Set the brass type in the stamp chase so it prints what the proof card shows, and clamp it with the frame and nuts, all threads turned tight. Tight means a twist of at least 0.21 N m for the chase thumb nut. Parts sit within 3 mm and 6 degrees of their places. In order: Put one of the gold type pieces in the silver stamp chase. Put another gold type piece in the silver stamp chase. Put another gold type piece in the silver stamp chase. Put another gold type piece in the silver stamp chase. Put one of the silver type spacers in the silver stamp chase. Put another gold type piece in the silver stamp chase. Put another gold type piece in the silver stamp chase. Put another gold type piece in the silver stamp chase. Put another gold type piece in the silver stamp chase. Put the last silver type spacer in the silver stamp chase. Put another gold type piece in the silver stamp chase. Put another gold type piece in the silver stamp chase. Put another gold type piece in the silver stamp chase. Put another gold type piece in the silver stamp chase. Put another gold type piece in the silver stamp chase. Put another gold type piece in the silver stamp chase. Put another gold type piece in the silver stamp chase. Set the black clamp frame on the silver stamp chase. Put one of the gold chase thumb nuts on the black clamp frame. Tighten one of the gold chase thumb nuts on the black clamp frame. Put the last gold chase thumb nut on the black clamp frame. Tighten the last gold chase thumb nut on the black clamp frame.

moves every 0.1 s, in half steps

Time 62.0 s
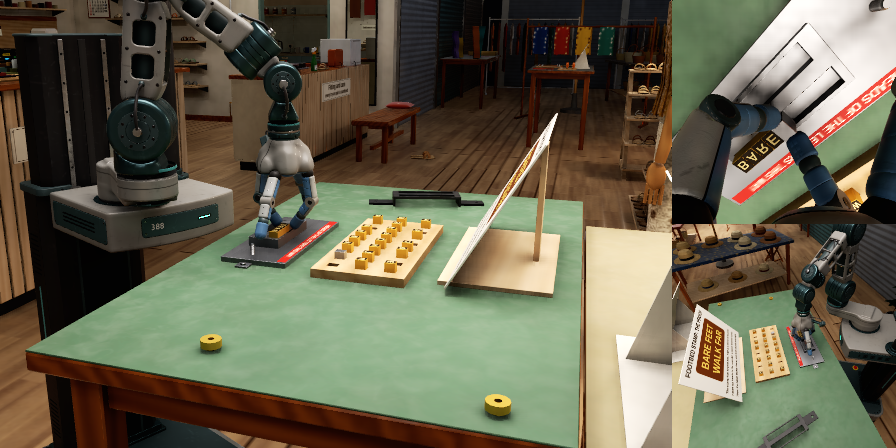C516 R476589576501600503594500467015t500483657i616500645m500517657r384500645e420477568

Rt500501500m500499500
R500502500t500499500m500501500
Rt500497500m500503500
hold
Ri501500499r499500499
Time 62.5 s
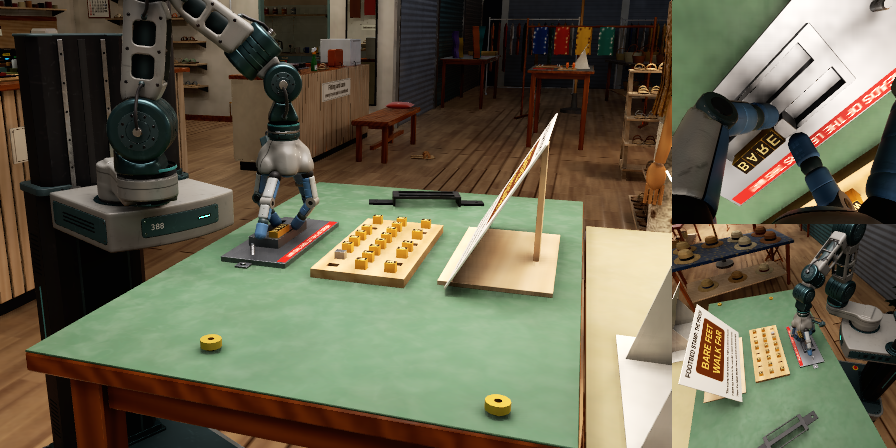C516 R476589576501600503594500467021t500480657i616500645m500519657r384500645e420478568

R500496500t500497500i505500496m500504500r495500496
R501482499i506500496r494500496
R506470497i506500495r494500495
R524472489i504500497r496500497
R542484481i502500498r498500498
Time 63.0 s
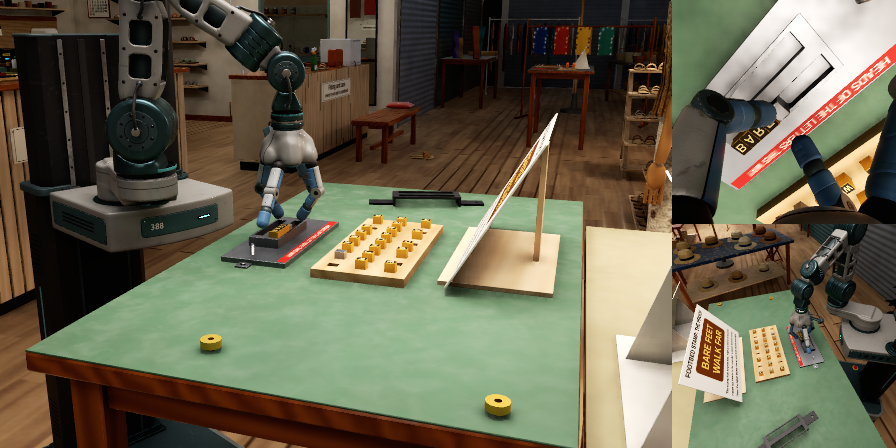C516 R479584574501600503594500467027t500477657i623500639m500523657r377500639e418477568

R565492470499500501500i501500499r499500499
R580496463497500500500i501500499r499500499
R589500457497500500500e576520491
R590500455497500500500
R580500460
